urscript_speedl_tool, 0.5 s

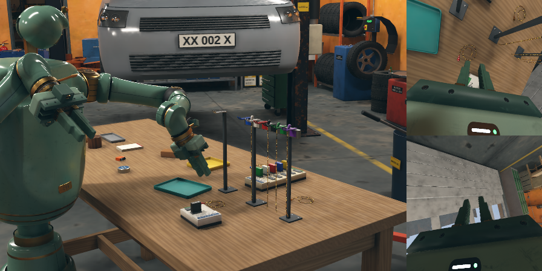R -256 239 1056, 66 57 -49, 61 -1 79, 20. L -10 478 1535, 45 89 12, 69 -26 -67, 20. Base. Camera 595, -1 23 97, 100 2 0

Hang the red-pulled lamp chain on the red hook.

speedl(in_tool([0.000, 0.000, 0.000, 0.00, 0.00, 0.00]), a=5) # right
rq_move(208) # right
speedl(in_tool([-0.033, -0.061, 0.074, 0.16, -0.19, 0.60]), a=5) # left
rq_move(208) # left
set_base([0.000, 0.000, 0.000])
